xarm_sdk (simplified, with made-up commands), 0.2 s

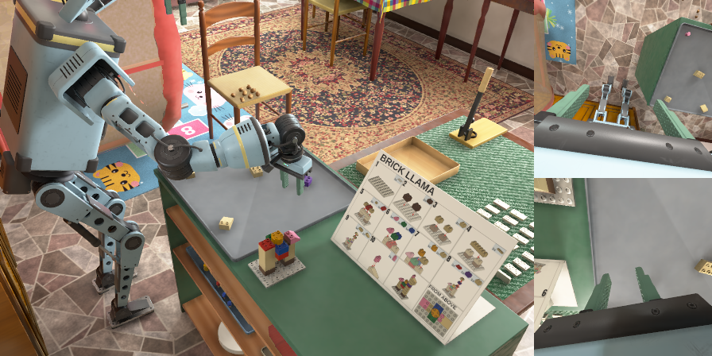R 453 -668 113, 11 3 -99, -32 95 -1, 43. L 431 17 417, 0 0 -100, 0 -100 0, 110. Base. Camera -220 -1573 1036, 43 66 -62, 84 -54 0
right.set_servo_cartesian([453.1, -667.9, 113.2, -179.7, 6.5, -161.5])
right.set_gripper_position(329)
left.set_servo_cartesian([431.4, 16.5, 417.1, 180.0, -0.1, -0.1])
left.set_gripper_position(850)
base.move(0.0, 0.0, 0.0)

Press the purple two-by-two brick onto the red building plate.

right.set_servo_cartesian([493.6, -636.2, 99.2, -179.8, 8.3, -157.5])
left.set_servo_cartesian([431.4, 16.5, 416.8, 179.9, 0.0, -0.1])
base.move(-0.1, 0.0, 0.0)
